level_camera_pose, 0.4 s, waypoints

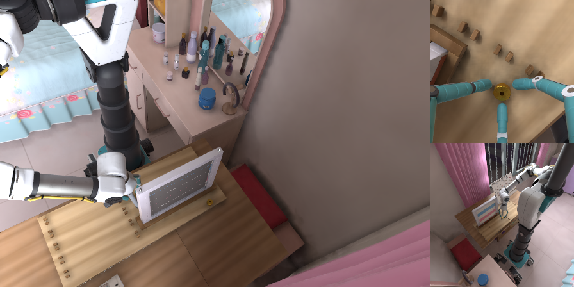R -144 1078 435, 12 99 9, -59 0 80, 35, tips 0 -24 199, 20 12 199, -21 12 199. Base. Camera 1109, 13 83 54, 99 -15 0
R464769359512599509441500580035t500500500i500500500m500500500 B500500500

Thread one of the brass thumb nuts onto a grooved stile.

R464770359512599509441500580027t500504500i497498500m503498500
